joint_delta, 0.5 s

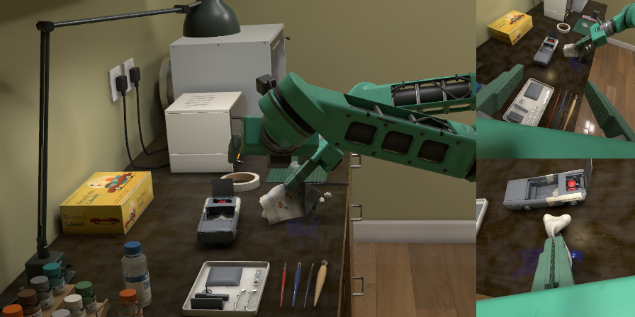R joints 4 -54 51 86 35 -49 161, 432 -204 70, 69 21 -70, 29 -96 0, 2. L joints 16 -28 42 96 101 -120 141, 421 143 252, 28 -81 -51, -96 -26 -12, 104. Torso joints 506. Base. Camera 258 1302 606, 17 -94 -29, -98 -16 -7

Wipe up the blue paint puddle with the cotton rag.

R583505532507496453541503 L500500500500499500500500
